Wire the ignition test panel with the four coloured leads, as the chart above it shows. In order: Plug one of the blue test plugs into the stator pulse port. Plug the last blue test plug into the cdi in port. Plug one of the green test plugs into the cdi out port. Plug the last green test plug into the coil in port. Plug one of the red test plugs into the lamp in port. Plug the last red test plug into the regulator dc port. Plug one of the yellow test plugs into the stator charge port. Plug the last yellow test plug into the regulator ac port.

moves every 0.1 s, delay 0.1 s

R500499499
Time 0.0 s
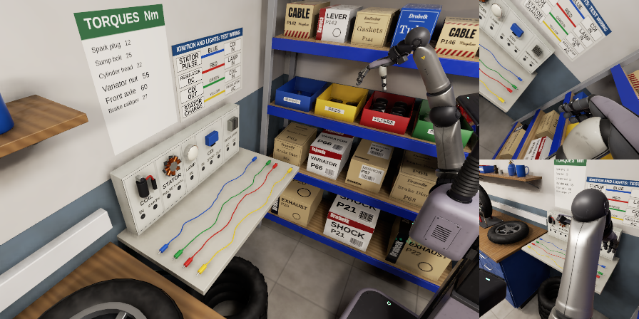C534 R629586508500600500427500569081t513490603i518589604m503589605r489590602e688602481

Rm500499500
Ri498500500m500484499r500491501
R499500499i496500500m500463488r500464495
Ri496500500m501454468r502447472
Rm502466464r502458456
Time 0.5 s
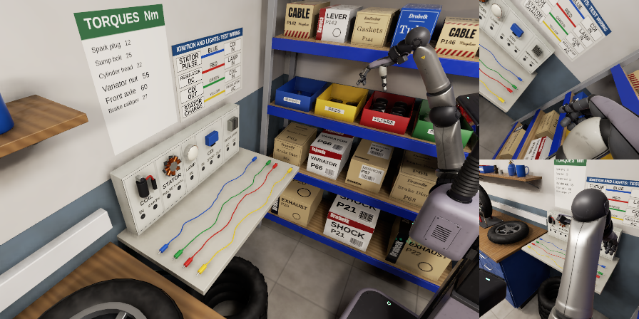C534 R629586508500600500427500569072t513490603i515589604m503560598r489563601e688602481

Rm501486474r502483465
Rr501497483
Rm500499494r500499494
Rr500500495
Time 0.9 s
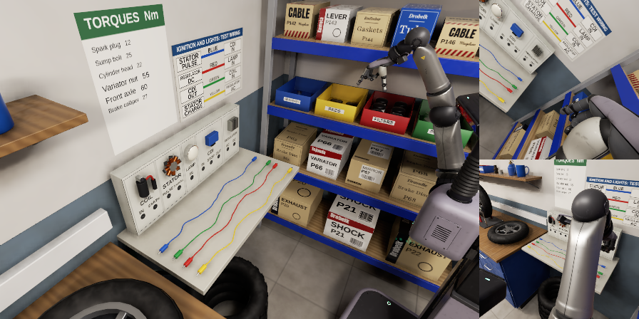C534 R629586508500600500427500569060t513489603i513588604m505537566r492533559e688603481

B502502502
B506507507
B512515513
B518524520
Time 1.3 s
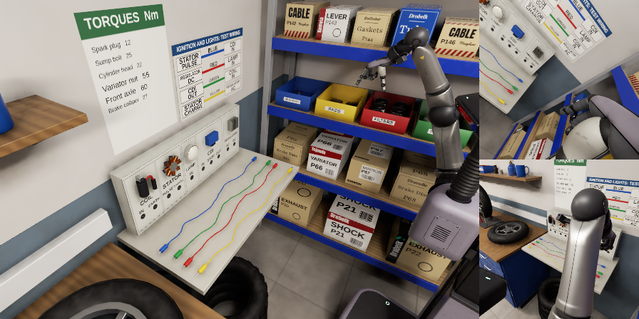C534 R626586507500600500427500568060t513489603i513588604m505536563r492534555e686603481

B523531527
B528538533
B532544538
B536549543
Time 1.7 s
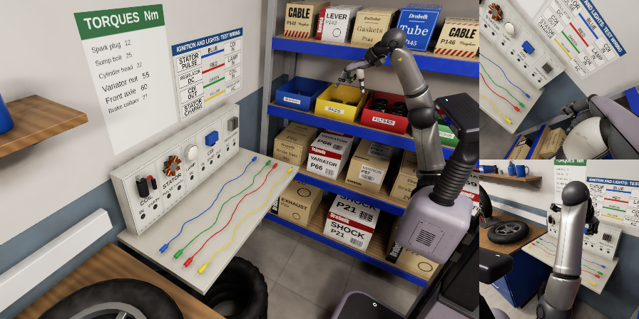C534 R601586498500600500421500562060t513489603i513588604m505536563r492534555e666603477

B538553546
B540556548
B541558550
B542558551
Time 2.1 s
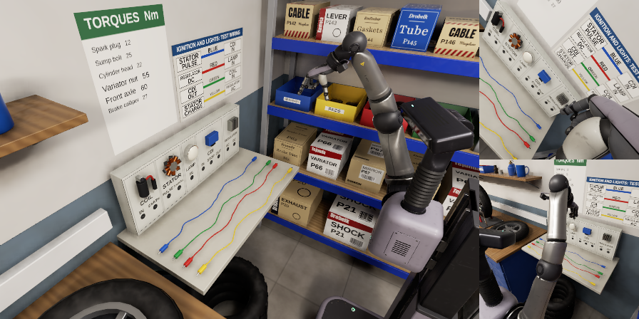C534 R563586479500600500414500550060t513489603i513588604m505536563r492534555e632603468

B542557550
B541556548
B538553546
B535549543
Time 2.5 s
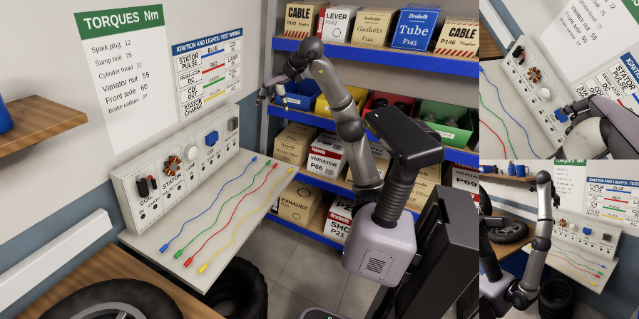C534 R526586454500600500407500538060t513489603i513588604m505536563r492534555e595603452

B532544539
B528538533
B523531527
B518523521
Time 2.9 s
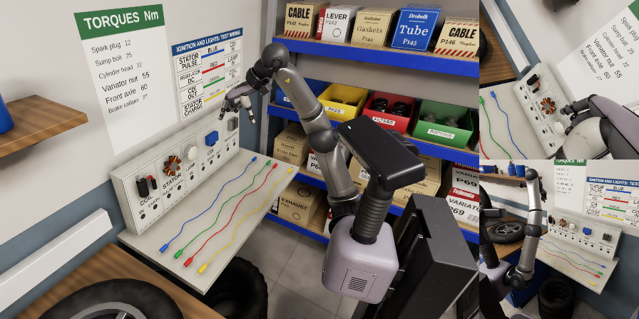C534 R501586431500600500404500527060t513489603i513588604m505536563r492534555e569603436

B512515514
B506507507
hold
hold
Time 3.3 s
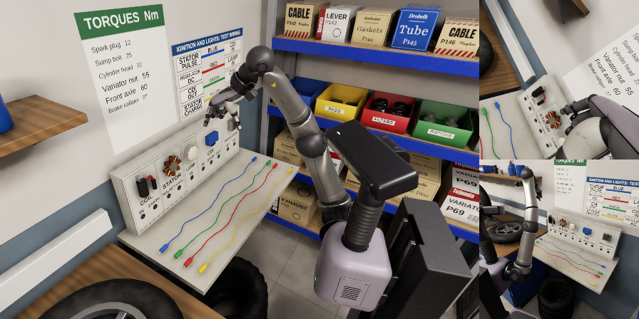C534 R493586423500600500403500524060t513489603i513588604m505536563r492534555e559602429

hold
hold
hold
hold
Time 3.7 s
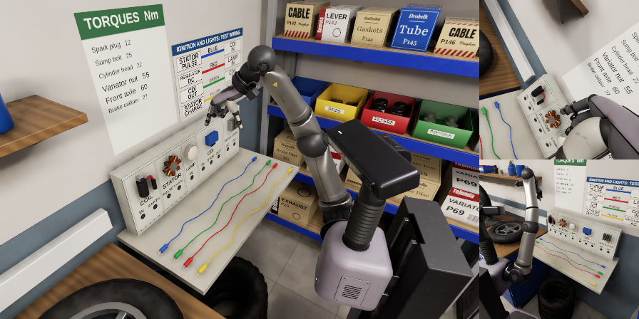C534 R494586424500600500403500524060t513489603i513588604m505536563r492534555e559603430

R501499499
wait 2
R497503498499500503500t500505501i499494501
R494509497497499507500t500512501i499488501
R491516496493498514500t500514501i500488500
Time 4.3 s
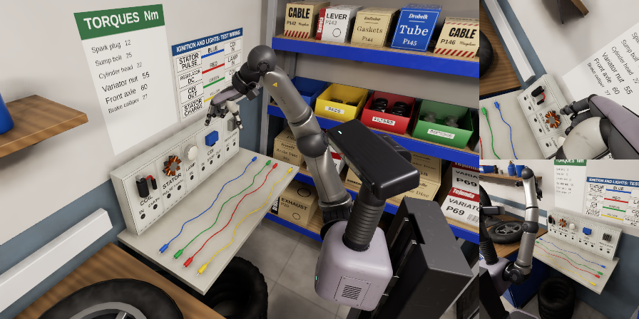C534 R494586424499600500403500524058t513491604i513586605m505536563r492534555e559603430

R489521496490496521500t500512500
R489524495487495528500t500512500i500492499
R489525494485495531500t500512500i500488500
R489525493484494533500t500512500i500487500
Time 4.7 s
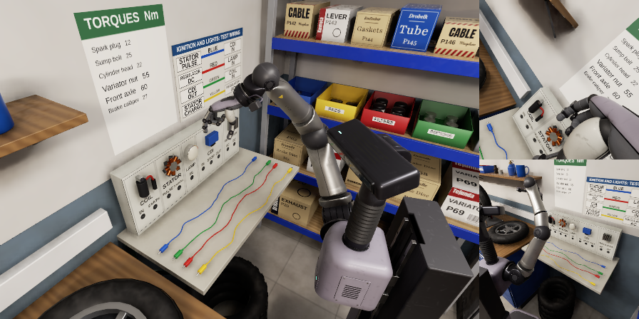C534 R489593423478597490404481522035t513507605i513572605m505536563r492534555e567608450

R488525492483494533500t500506500i500496500
R487526493484494533500i500496499m500500499
R487527493484494532500i500497500
R487528492485494531500i500499500
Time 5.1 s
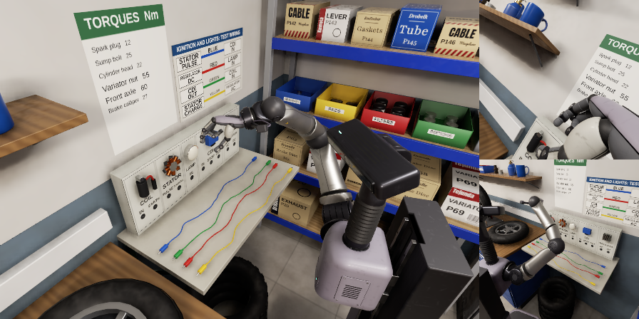C534 R484601420444577471417449523019t513517605i513562605m505536563r492534555e576621468

R487528491486494528500t500506499i500495500r500500499
R488524491490495522500t500502500i500499500r500500501
R491518492493496515500t500506499i500495499r500500499
R495510495t500501500i500499500r500500501
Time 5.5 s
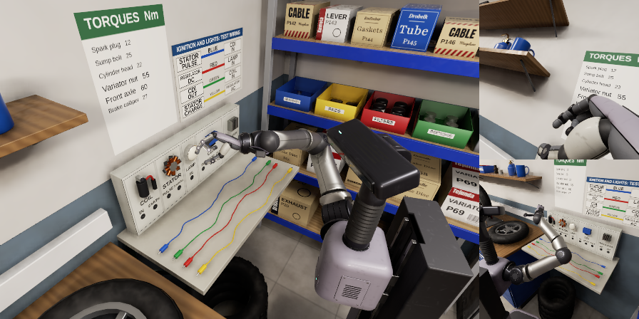C534 R479609418424549456437428529014t513520604i513558605m505536562r492534555e578634477

Rt500505499i500495499m500500499r500500499
Rt500498501i500502501m500500501r500500501
hold
hold
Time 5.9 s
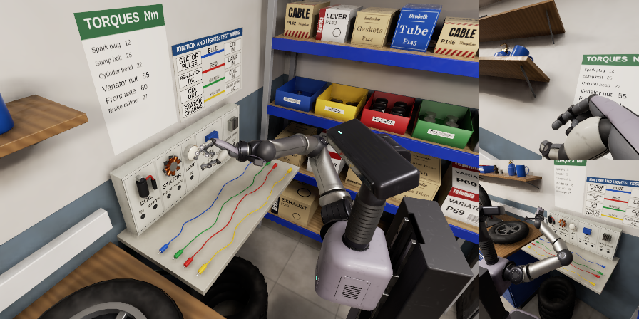C534 R477612417422542453441425530012t513522604i513557605m505536562r492534555e577636478

Rt500499500i499501500
hold
R500499498
hold
hold
R500499498
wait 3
R499498498499500501500
R498496496498498503500
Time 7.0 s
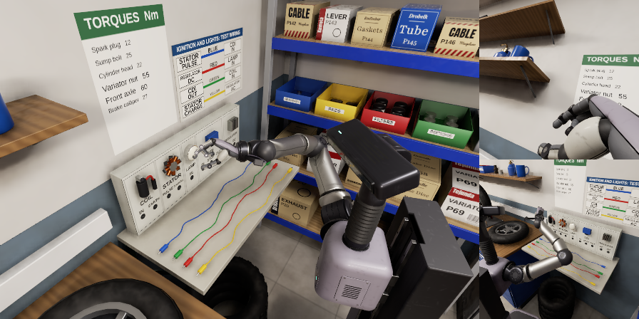C534 R477612416422542453441425530015t513520605i512559605m505536563r492534556e577636478

R496493494497497505500
R495491492496495506500
R495490490494493507500
R495489486494490508500e491502499
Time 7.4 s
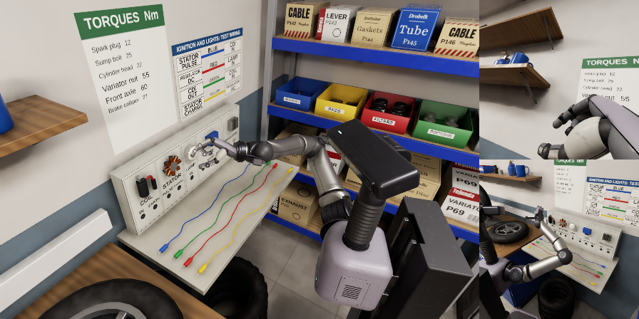C534 R476609415422536449444423531015t513520605i512559605m505536563r492534556e575637478

R495490483493487508500e489502498
R495492480494485508500e487503498
R496497477494482506500e484506498
R497503475496480504500e483507498
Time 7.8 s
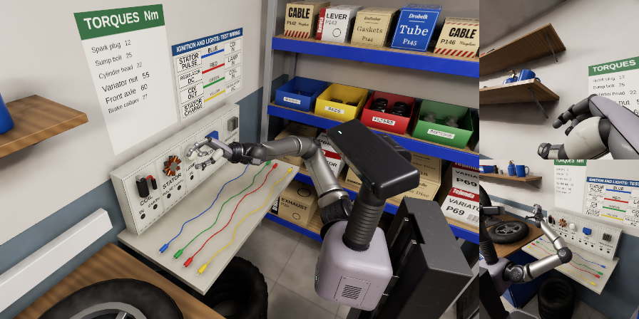C534 R474605408428524434447420529015t513520605i512559605m505536563r492534556e572637477

R497511473498479501500e482509498
R497519472500478497500e481510497
R495528473502478492500e480512497
R493537475504480487500
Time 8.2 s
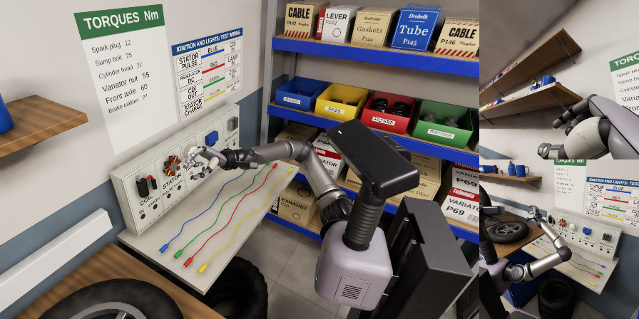C534 R474610399447522418442420516015t513520605i512559605m505536563r492534556e566640476

R490546479506483483500e479515496
R487554484508487479500e480517496
R483560490510492476500e479518495
R479565497511498473500e481518495
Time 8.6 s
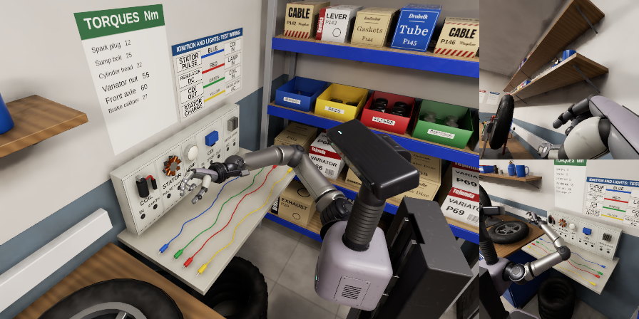C534 R471626392471537412425434497015t513520605i512559605m505536563r492534556e558645475

R476567504511503472500e482518495
R474567510511509472500e484518495
R472565516510514473500e484518494
R472562521509518475500e486518494
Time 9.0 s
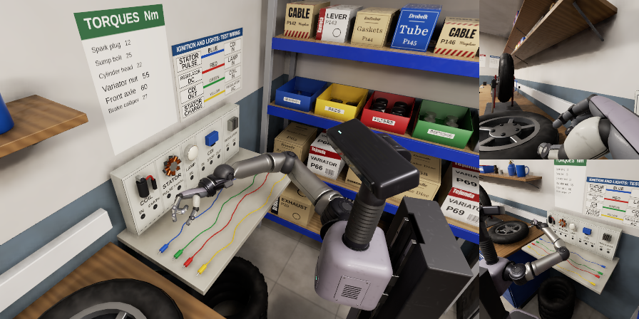C534 R463650394483555419407463494015t513520605i512559605m505536563r492534556e552651473

R472557526508522478500e487518494
R474551529507524481500e488518494
R476545530506525484500e489517494
R479539529505524487500e490515494
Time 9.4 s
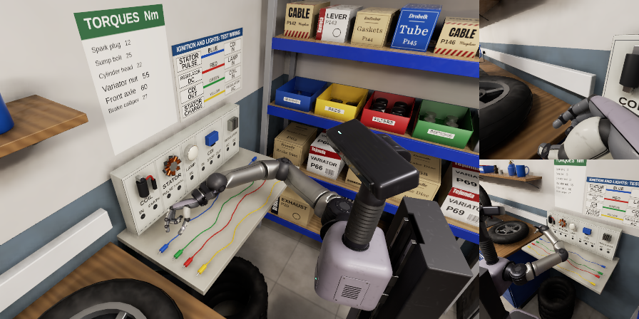C534 R453671404480567429402489517015t513520605i512559605m505536563r492534556e548658471

R481532527504523491500e492513495
R485526524503520493500e495512497
R488520520502517495500e496510498
R492515516502514497500e497507499
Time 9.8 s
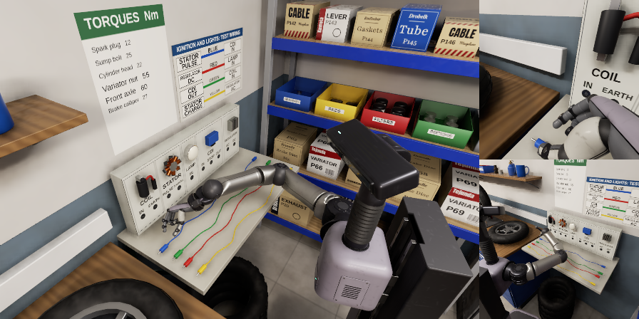C534 R446682414471573438409499542015t513520605i512559605m505536563r492534556e545663470

R494510510501510498500e499505497
R497505505
hold
hold
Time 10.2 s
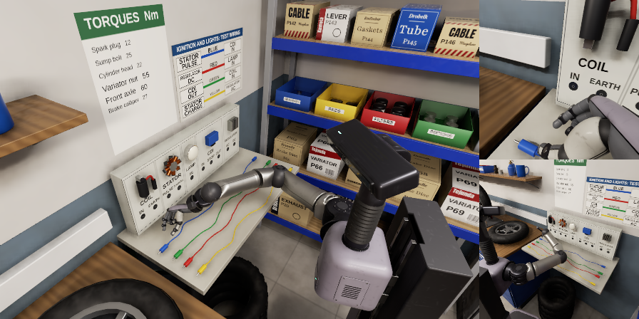C534 R444686418466574442414500551015t513520605i512559605m505536563r492534556e544665469

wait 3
R498503494
R496507489
R493515483
R492521480501500501500
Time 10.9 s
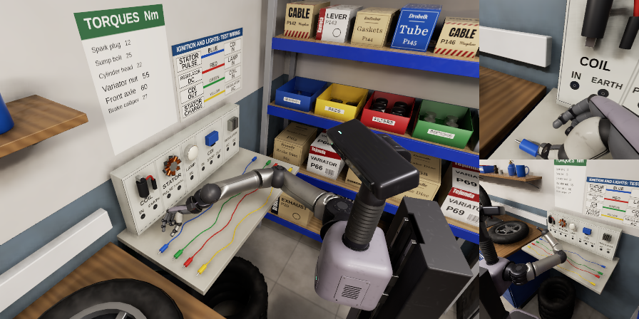C534 R443687416466574442414501551015t513520605i512559605m505536563r492534556e543666468

R493523482
R495521488
R498516494
R499511497t500505500i500495500
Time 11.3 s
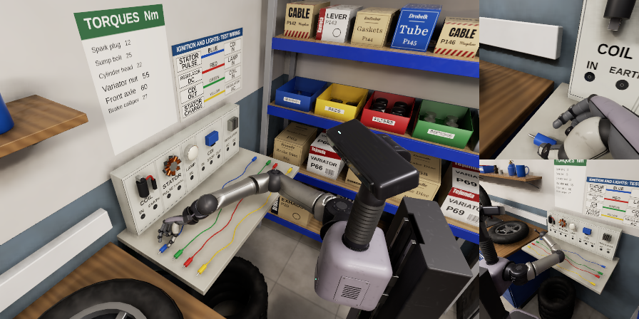C534 R441695411465574443414500551015t513520605i512559605m505536563r492534556e540668465

R500505497t500506500i500494500
R500502497i501494500
Rt500505500i501494500
R500499498t500505500i501494500
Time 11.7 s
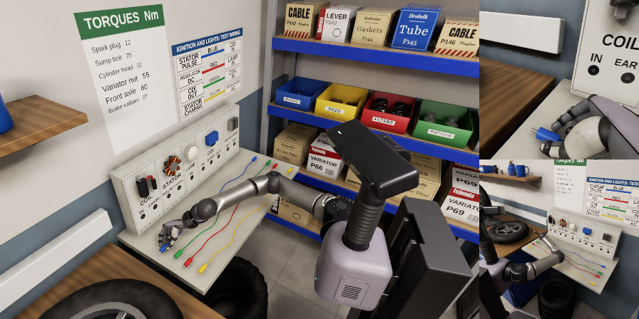C534 R440698410465574443414499551007t513525605i513554606m505536563r492534556e539669465

R500499498t500505500i500494500
Rt500502499i500497499
Rt501507497i501493497m500500499r500500499
Rt501511496i502489495m500500497r500500497
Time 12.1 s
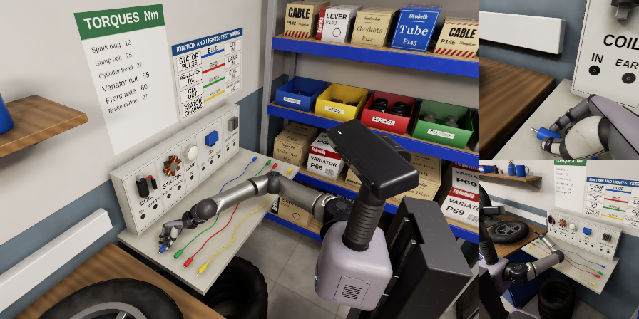C534 R440698410465574443414499551003t513527605i513550606m505536563r492534556e539669464

Rt501512496i502489496
Rm500500497r500500498
Rm500500497r500500498
Rr500500498
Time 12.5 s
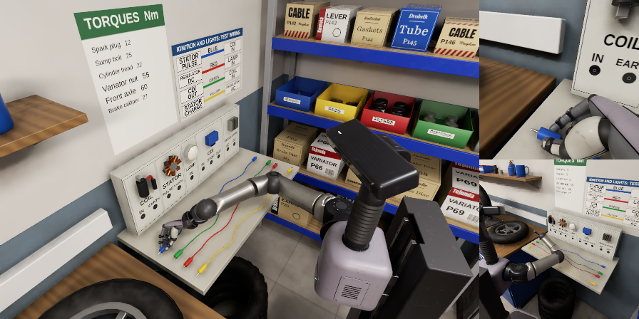C534 R440698410465574443414499551002t513528604i514549605m505536560r492534553e539669464

R501499499m500500497r500500498
hold
Rm500500497r500500498
hold
R501499499
Rm500501498r500501498
R501495499
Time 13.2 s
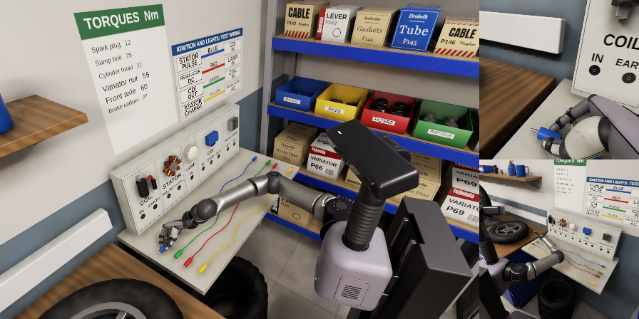C534 R440698410465574443414499551002t513528604i514549605m505537554r492534549e539669464

R501489500e500500500
R503478503500504500500
R505469509498510499500r500501499
R508464515497518499500
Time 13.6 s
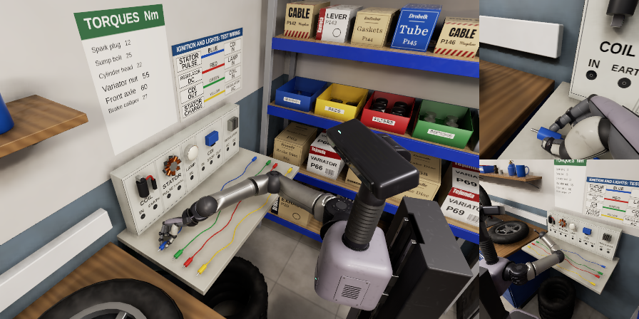C534 R441693411464574443415500553002t513528604i514549605m505538553r492535548e539669465

R510466520496525499500
R511472523495529499500
R511478525494531499500
R511483526494532499500e499494499
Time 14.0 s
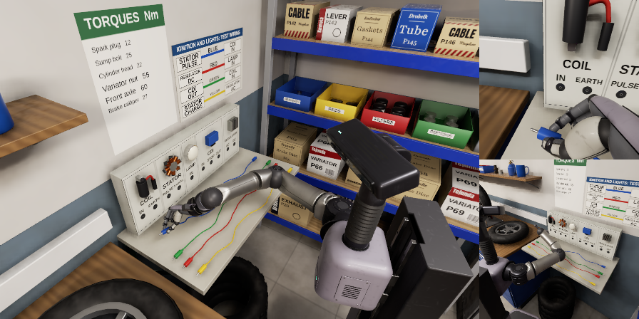C534 R443682418450572452434504575002t513528604i514549605m505538553r491536547e541664466

R510487526495532499500
R510489526495532499500
R509492526495532498500
R508494527495532498500
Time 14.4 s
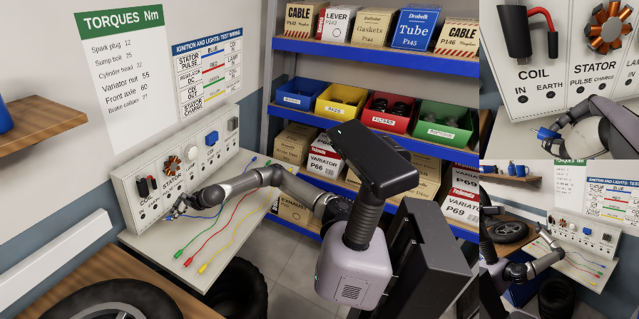C534 R446678429435570469468511594002t513528604i514549605m505538553r491536547e540661466

R507496527495532498500
R505498527495532499500e489500489
R504500527494532499500
R502503527494531499500
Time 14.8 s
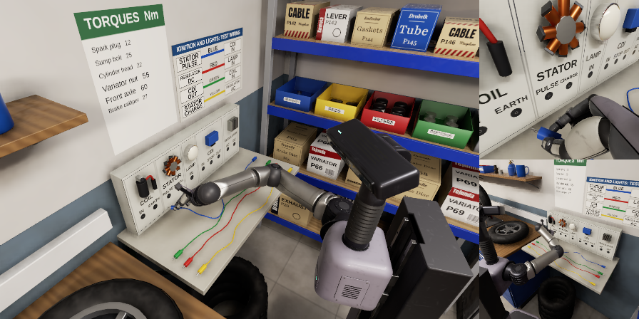C534 R448677439429570491506518598002t513528604i514549605m505538553r491536547e538659463

R499504528495531499500t502511497
R497506526496528499500
R494508522496525499500
R492509517497518499500
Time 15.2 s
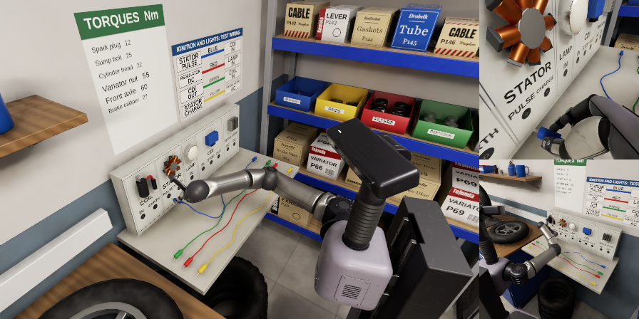C534 R448679450430571512540524588002t513528604i514549605m505538553r491536547e533659458

R492508512
R493506507500504500500
hold
hold
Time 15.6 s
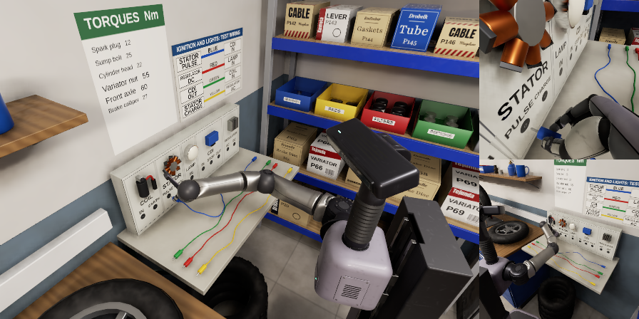C534 R445682454433572519551526582002t513528604i514549605m505538553r491536547e530659454

hold
hold
R500499499500500500500
R498499500500501499500
R496499501
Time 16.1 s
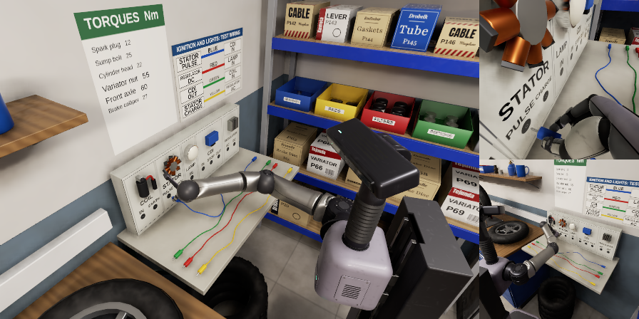C534 R445682455433571519551526582002t513529604i514549605m505538553r491536547e530660453

R495499502
R495499503
R495499503
R496499502
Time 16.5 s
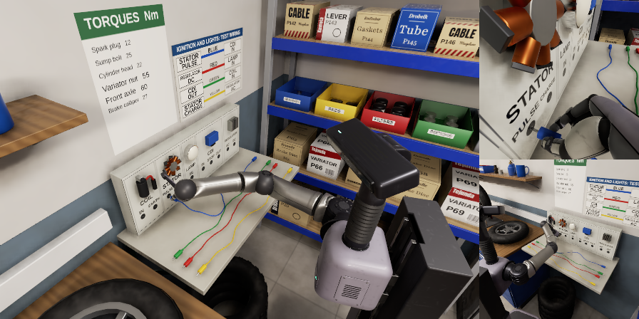C534 R443682456434572520552525582002t513529604i514549605m505538553r491536547e529659451

hold
R499499500
hold
hold
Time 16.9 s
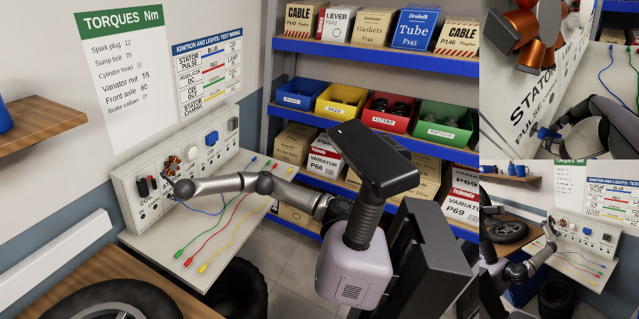C534 R442682456434572520552525582002t513529604i514549605m505538553r491536547e528659451

R498499500t503514495i502486495
R496499501t504522491i504478490m500500501r500500501
R494500503t505526488i505474487
R493500504t504527487i505474486
R493500504m500500499
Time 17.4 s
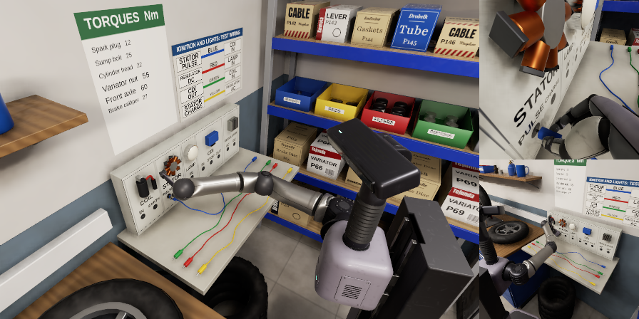C534 R441682457434572520552525582001t513529604i513549605m505537553r491536547e528659450

R492500504t505526488r500501499
R492501504i505473486
hold
hold
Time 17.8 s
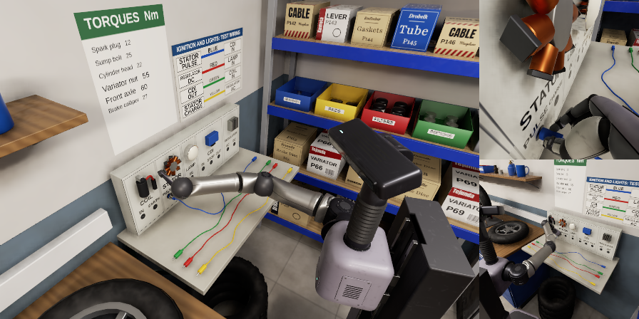C534 R440682458434572520552525582001t512530604i513549605m505537553r491537547e527658448

hold
R498500500e500503500
R501500499e500505502
R502501498e502503504
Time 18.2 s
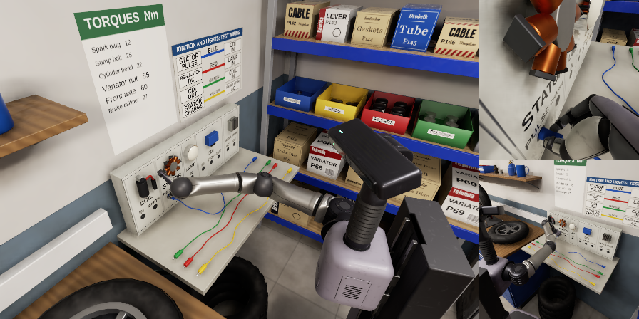C534 R440682458434572520552525582001t512530604i513549605m505537552r491537547e527658448

R503500497e501502503
R503500497
R502500498499500500500
R502499498
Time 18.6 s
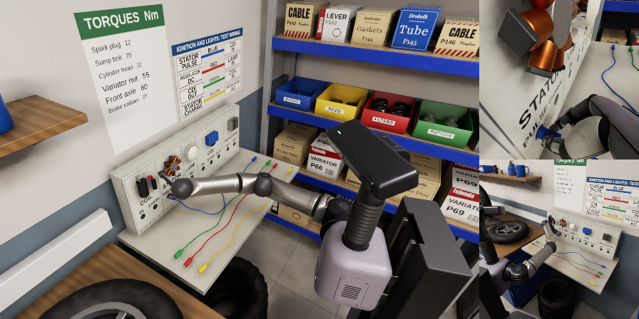C534 R440682457434572520552525582001t514529604i514549605m505537552r491537547e527659449

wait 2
Rt502514495i502486494
R501498499t499500500i499500500
Rt500499500i500501500
R502497498t500498500i500502500
R504494498t500497500i500503500
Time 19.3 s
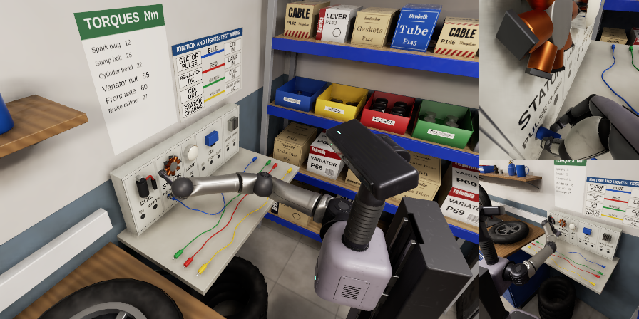C534 R440682457434572519552526581004t514527605i513551606m505537552r491537547e527659449

R507489500t500493500i500507500m500500502r500499502
R515482505501498498500t499494500m500499506r500498505
R523477511502495495500i499504500m500499504r500498505
R532474521505490491500m500500505r500498505
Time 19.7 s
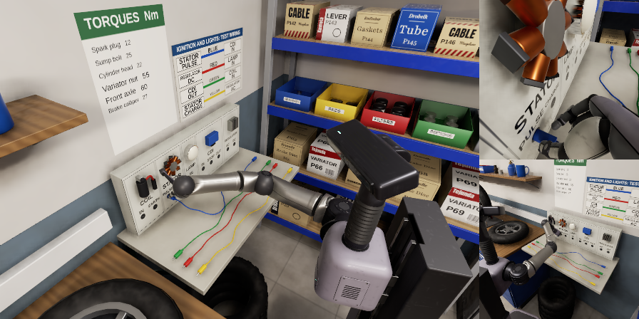C534 R442679458434573519552525582012t513522605i513557606m505537555r492535549e529658451

R538475530506485487500m500500502r500499504e533482537
R542479537508481483500m500500502e540477539
R544483541508480481500m500500502
R544487542508480481500r500500501
